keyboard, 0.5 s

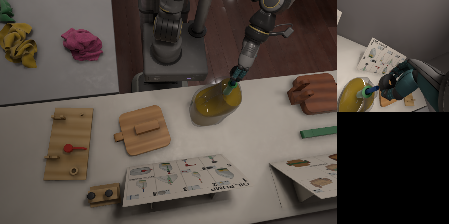R 255 613 365, -1 100 0, -45 0 -89, 37, tips 11 11 104, 18 61 105, 3 61 105. Base. Camera 1020, 6 93 35, 100 -6 0

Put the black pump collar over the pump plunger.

> d5 f6 w2 x15
